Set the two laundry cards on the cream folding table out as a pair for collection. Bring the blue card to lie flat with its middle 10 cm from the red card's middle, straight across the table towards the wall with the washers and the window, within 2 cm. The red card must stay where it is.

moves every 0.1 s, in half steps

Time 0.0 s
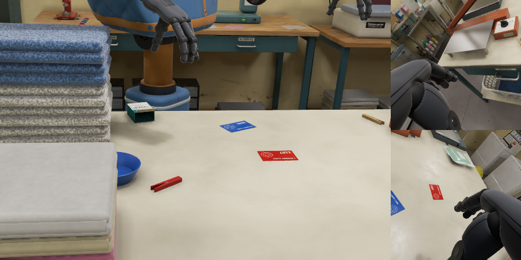C522 R489561538500600500580500439096t517487622i529606624m506607625r482607621e391507545 L628552664500600500420500561096t517513622i529394624m506393625r482393621e559543720

R498498501 L498498501
hold
R501500502
R503502505502500499500
R506506508e504508499
R507510512504500499500e509508496
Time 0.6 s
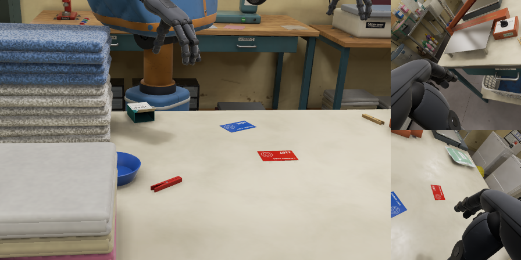C522 R490562539500600501580501439096t517487622i529606624m506607625r482607621e392509545 L628552664500600500420500561096t517513622i529394624m506393625r482393621e558543720

R511514513507500498500e511510497 L499498502
R514518516507500498500e513514497
R517520519507498498500e517518498
R521520522509498496500e519518497
R524524525511498497500e522520496
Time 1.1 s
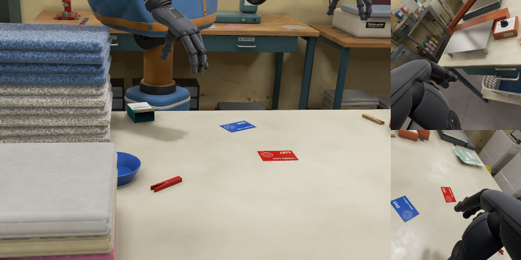C522 R495568544502599510580504440096t517487622i529606623m506607625r482607621e396513544 L628552664500600500420500561096t517513622i529394624m506393625r482393621e558543720

R527526530511496497500e527520493
R528526533509494496500e529520493
R530528535509494496500e533520493
R531528538511494499500e538518490
R534528541509492498500e542516489
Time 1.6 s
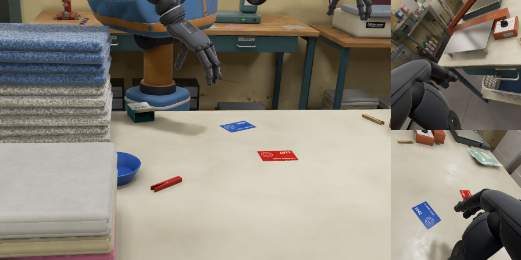C522 R505577554503598520584508446096t517487622i529606623m506607625r482607621e404518542 L628552664500600500420500561096t517513622i529394624m506393625r482393621e559543720

R534528543509490498500e545514487
R531528544508488500500e545512487
R530528543506488502500e547508486
R528528541504488501500e550504485
R525528536502486501500e550500483
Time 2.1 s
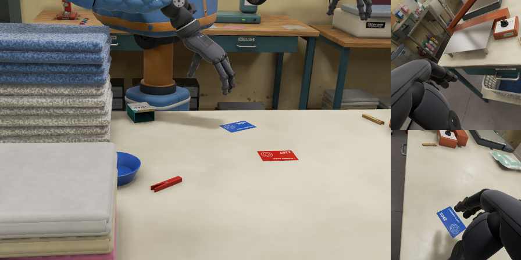C522 R514586566500597526589512457096t517487622i529606623m506607625r482607621e417521538 L628552664500600500420500561096t517513622i529394624m506393625r482393621e559543720

R522528533501486502500e552496483
R517528528499486504500e552492483
R513526522496486505500e552488483
R508526515495486505500e550484485
R506524508495488505500e548480484
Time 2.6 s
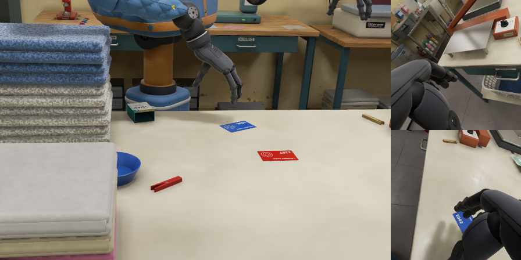C522 R518594572492597522594515469096t517487622i529606623m506607625r482607621e432518534 L629552664500600500420500561096t517513622i529394624m506393625r482393621e559543720

R502524501492488506500e547478486
R500522494490488506500e545476487
R497520487490488506500e541476488
R497518482490490506500e539474488
R494516478488492505500e534472489
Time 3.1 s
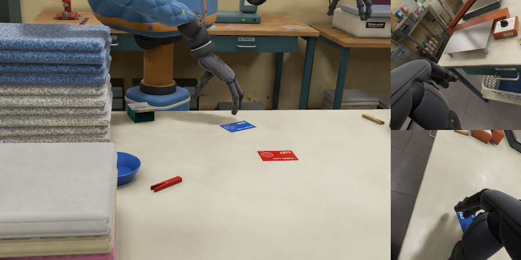C522 R518601568485598512596518477096t517487622i529606623m506607625r482607621e443512530 L628552664500600500420500561096t517513622i529394624m506393625r482393621e558543720

R495512474488492505500e531476492
R495508474490494506500e527476493
R493506473490494506500e522478494
R494506478491494504500e520480495
R495504480493496502500e518484497
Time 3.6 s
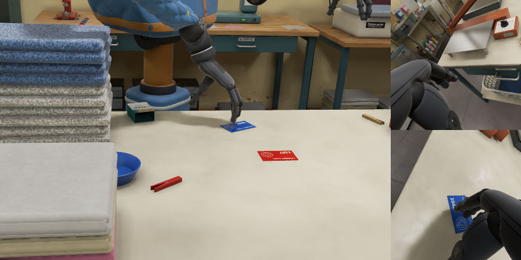C522 R516604560480598502596520481096t517487622i529606623m506607625r482607621e450505528 L629552664500600500420500561096t517513622i529394624m506393625r482393621e559543720

R497500482495498503500e511488497
R495500488e509492498
R497498495498500501500
R498498499
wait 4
R498496501
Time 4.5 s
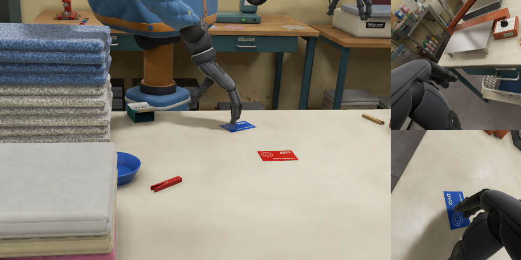C522 R516604558478598499596521481096t517487622i529606623m506607625r482607621e451503527 L628552664500600500420500561096t517513622i529394624m506393625r482393621e559543720

R497496503
R498496501
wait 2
R498498501
R498500501
R498506501
R498508501
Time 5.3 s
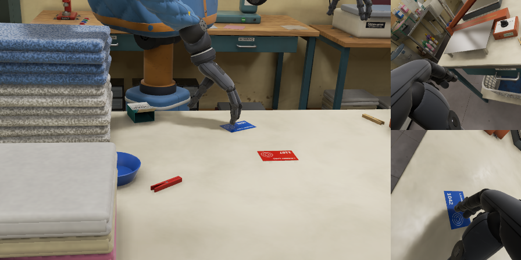C522 R515604558478598499596521481096t517487622i529606623m506607625r482607621e451504528 L628552664500600500420500561096t517513622i529394624m506393625r482393621e559543720

R498510499
R498510499
R498508499
R498508499
R498510501
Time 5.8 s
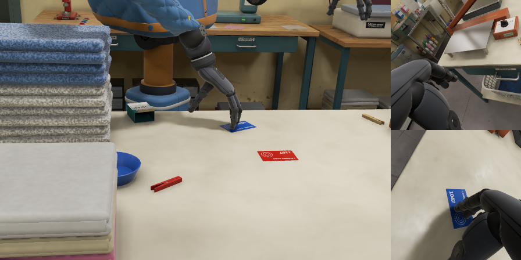C522 R516607558479598499596521481096t517487622i529606623m506606624r482607621e452506528 L628552664500600500420500561096t517513622i529394624m506393625r482393621e559543720

R498498501500500500500
hold
R496498499
hold
hold
hold
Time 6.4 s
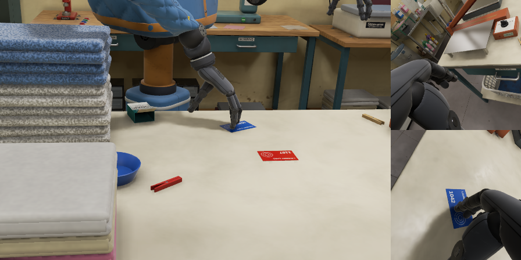C522 R516607558479598499596521481096t517487622i529606623m506607624r482607621e451506528 L628552664500600500420500561096t517513622i529394624m506393625r482393621e559543720

hold
R497502497
R494504492500502500500
R486504482500506500500
R482504468499508502500
R480504453499512502500
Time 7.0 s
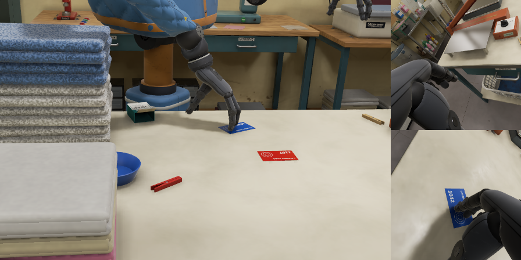C522 R514607554480598500596520479096t517487622i529606623m506608624r482607621e448505528 L628552664500600500420500561096t517513622i529394624m506393625r482393621e559543720

R475504439499514502500
R473504430500516500500
R474504420500520500500
R477504417499522502500
R480502416499520502500m500499501
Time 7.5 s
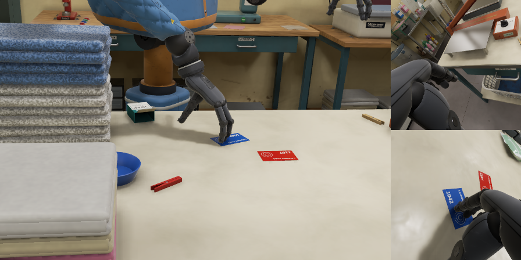C522 R509608537481598502592518465096t517487622i529606623m506607624r482607621e440503526 L628552664500600500420500561096t517513622i529394624m506393625r482393621e559543720

R486502415499520502500
R493502413499520502500
R501502413499520502500
R511502416498520499500m500501501
R522502419498520499500m500502501
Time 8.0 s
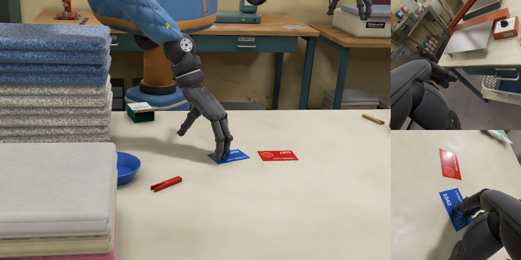C522 R509608511483598505583517448096t517487622i529606623m506605625r482607621e442501526 L628552664500600500420500561096t517513622i529394624m506393625r482393621e559543720

R538502423500520500500
R555502436499520502500m500503500
R573500452498520501500m500504499
R585500471498520499500m500505499
R588500491501518498500
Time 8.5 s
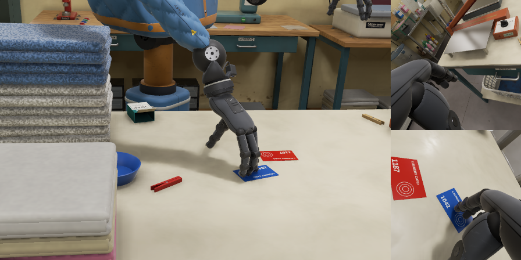C522 R526608495484599507572516433096t517487622i529606623m506607625r482607621e461505530 L629552664500600500420500561096t517513622i529394624m506393625r482393621e559543720

R578500505500514500500m500503499
R563500513498512499500
R546500515498510499500
R530500510500506500500
R512500508m500500501
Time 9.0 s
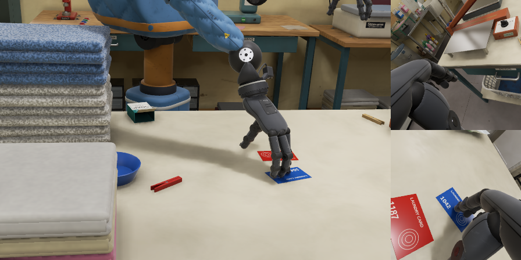C522 R542608496486599508564515425096t517487622i529606623m506609624r482607621e477511540 L629552664500600500420500561096t517513622i529394624m506393625r482393621e559543720

R502500507m500499501
hold
Rm500498500
R498496501500500500500
R495480503
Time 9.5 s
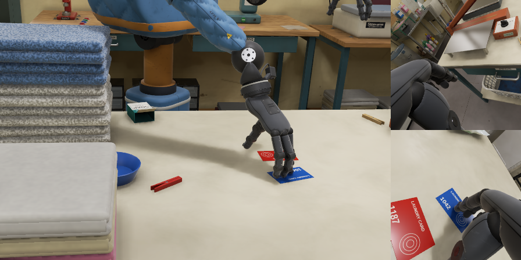C522 R543608496486599507564515425096t517487622i529606623m506609624r482607621e477512541 L629552664500600500420500561096t517513622i529394624m506393625r482393621e559543720

R492456506502500501500m500498501
R487432511m500499500
R478418519
R469414529
R460418541e438434462
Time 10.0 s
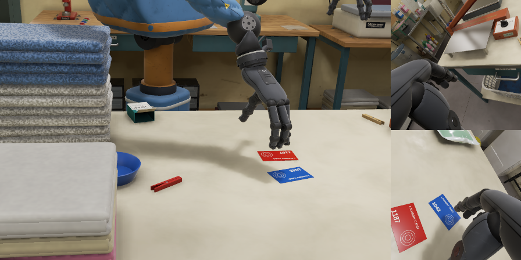C522 R539591500486599508564515425096t517487622i529606623m506607624r482607621e465496529 L628552664500600500420500561096t517513622i529394624m506393625r482393621e558543720

R456432546e443446472
R457452542e455464481
R469472531
R484488514
hold
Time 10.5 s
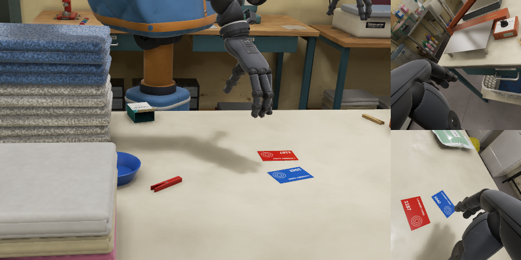C522 R531579509486599508564515425096t517487622i529606623m506607624r482607621e454487524 L628552664500600500420500561096t517513622i529394624m506393625r482393621e559543720

hold
hold
hold
hold
hold
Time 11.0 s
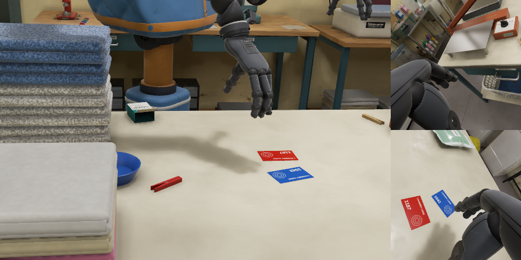C522 R531579509486599508564516425096t517487622i529606623m506607624r482607621e454487524 L628552664500600500420500561096t517513622i529394624m506393625r482393621e559543720

hold
hold
hold
hold
hold
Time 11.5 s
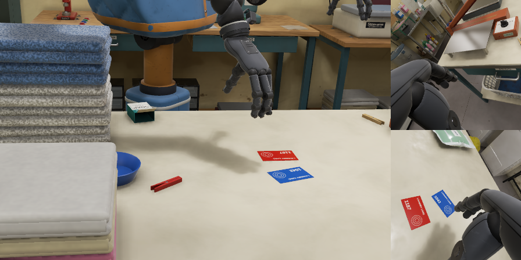C522 R531579509486599508564516425096t517487622i529606623m506607624r482607621e454487524 L628552664500600500420500561096t517513622i529394624m506393625r482393621e559543720

done
